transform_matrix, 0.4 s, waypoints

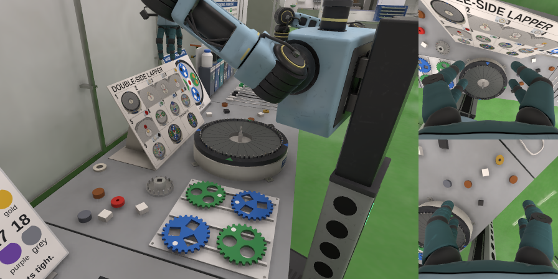R 343 -331 224, 0 0 -100, -50 -86 0, 112, tips 19 -66 131, 19 66 131, -19 66 131, -19 -66 131. L 509 125 338, 0 0 -100, 54 -84 0, 76, tips 19 45 130, 19 -47 131, -19 -47 131, -19 47 131. Base. Camera -170 751 503, 55 -69 -47, -77 -64 3
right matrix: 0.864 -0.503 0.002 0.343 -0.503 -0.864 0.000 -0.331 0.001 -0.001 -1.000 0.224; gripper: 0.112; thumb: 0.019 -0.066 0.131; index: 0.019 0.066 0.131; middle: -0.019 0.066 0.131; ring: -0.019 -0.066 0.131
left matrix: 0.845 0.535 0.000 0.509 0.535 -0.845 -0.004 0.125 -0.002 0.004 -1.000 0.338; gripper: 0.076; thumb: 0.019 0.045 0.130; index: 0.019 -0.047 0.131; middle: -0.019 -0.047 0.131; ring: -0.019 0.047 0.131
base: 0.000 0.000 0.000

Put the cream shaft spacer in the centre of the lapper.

right matrix: 0.864 -0.503 0.001 0.343 -0.503 -0.864 0.000 -0.331 0.001 0.000 -1.000 0.224
left matrix: 0.328 0.945 0.004 0.524 0.945 -0.328 0.003 0.230 0.004 0.003 -1.000 0.329; gripper: 0.037; thumb: 0.019 0.026 0.110; index: 0.019 -0.027 0.111; middle: -0.019 -0.027 0.111; ring: -0.019 0.027 0.111
